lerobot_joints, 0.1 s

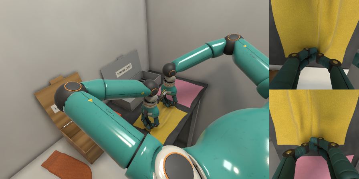R joints 134 51 -99 104 103 -73 49, 493 -56 825, 4 -2 -100, 88 47 2, 0, tips 0 -8 142, 12 -3 144, -12 -3 144. L joints 136 64 -101 127 -80 72 -65, 403 117 826, 1 4 -100, -88 -46 -3, 0, tips 0 1 143, 12 0 145, -12 -1 146. Torso joints 343. Base. Camera -17 327 1392, 77 -28 -57, -41 -91 -11
{"right_j1.pos": 133.8, "right_j2.pos": 50.5, "right_j3.pos": -99.1, "right_j4.pos": 103.7, "right_j5.pos": 102.7, "right_j6.pos": -72.7, "right_j7.pos": 49.4, "right_grip.pos": 0, "right_thumb_x.pos": 0.0, "right_thumb_y.pos": -7.6, "right_thumb_z.pos": 142.4, "right_index_x.pos": 11.5, "right_index_y.pos": -2.5, "right_index_z.pos": 143.7, "right_middle_x.pos": -11.5, "right_middle_y.pos": -2.5, "right_middle_z.pos": 144.3, "left_j1.pos": 136.0, "left_j2.pos": 63.7, "left_j3.pos": -100.9, "left_j4.pos": 127.0, "left_j5.pos": -79.6, "left_j6.pos": 71.6, "left_j7.pos": -64.9, "left_grip.pos": 0, "left_thumb_x.pos": 0.0, "left_thumb_y.pos": 0.7, "left_thumb_z.pos": 143.0, "left_index_x.pos": 11.5, "left_index_y.pos": 0.0, "left_index_z.pos": 144.6, "left_middle_x.pos": -11.5, "left_middle_y.pos": -1.4, "left_middle_z.pos": 145.5, "t1.pos": 343.3, "forward.pos": 0.0, "left.pos": 0.0, "turn_left.pos": 0.0}

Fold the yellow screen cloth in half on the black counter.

{"right_j1.pos": 134.0, "right_j2.pos": 51.0, "right_j3.pos": -99.0, "right_j4.pos": 104.7, "right_j5.pos": 103.0, "right_j6.pos": -73.0, "right_j7.pos": 49.8, "right_grip.pos": 21, "right_thumb_x.pos": 0.0, "right_thumb_y.pos": -26.6, "right_thumb_z.pos": 145.3, "right_index_x.pos": 11.5, "right_index_y.pos": 24.5, "right_index_z.pos": 146.7, "right_middle_x.pos": -11.5, "right_middle_y.pos": 24.5, "right_middle_z.pos": 146.3, "left_j1.pos": 136.1, "left_j2.pos": 63.7, "left_j3.pos": -100.8, "left_j4.pos": 127.1, "left_j5.pos": -79.5, "left_j6.pos": 71.7, "left_j7.pos": -64.7, "left_grip.pos": 16, "left_thumb_x.pos": 0.0, "left_thumb_y.pos": 23.7, "left_thumb_z.pos": 146.0, "left_index_x.pos": 11.5, "left_index_y.pos": -20.0, "left_index_z.pos": 146.6, "left_middle_x.pos": -11.5, "left_middle_y.pos": -19.4, "left_middle_z.pos": 146.5, "t1.pos": 343.3, "forward.pos": 0.0, "left.pos": 0.0, "turn_left.pos": 0.0}
